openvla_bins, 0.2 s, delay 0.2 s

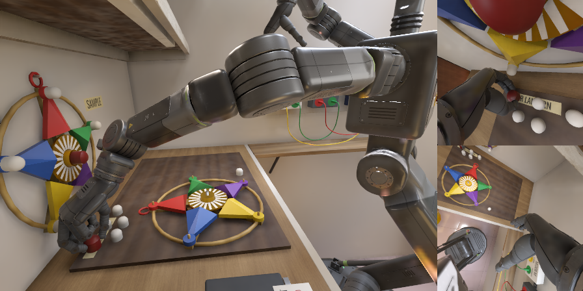R 212 -298 683, 44 87 21, -87 35 35, 96, tips 15 -12 123, 21 106 124, 4 106 125, -13 107 122, -28 104 102. L -269 197 449, 4 95 32, 70 -25 67, 23, tips 15 -27 124, 24 -65 125, 6 -65 125, -10 -42 56, -22 -42 51. Base. Camera 1211, -4 -95 -31

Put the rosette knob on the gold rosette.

128 128 128 128 128 128 255 128 128 128 128 128 128 128 128 128 128 128 128 128 128 128 138 109 129 128 128 128 21 128 128 128 128 128 128 128 128 128 128 128 128 128 128 128 128 128 128
